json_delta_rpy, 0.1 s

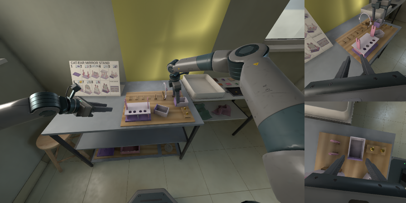R 736 -223 76, 0 -20 -98, -100 -4 1, 84. L 561 234 170, 58 -45 -68, -61 -79 1, 40. Base. Head -3 42. Camera 138 -3 590, 74 -4 -67, -5 -100 0

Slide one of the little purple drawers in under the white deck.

{"right": {"position": {"x": 0.1, "y": -1.2, "z": -8.0}, "rotation": {"roll": 0.0, "pitch": -0.2, "yaw": 0.0}}, "left": {"position": {"x": 0.4, "y": 0.1, "z": -0.1}}}
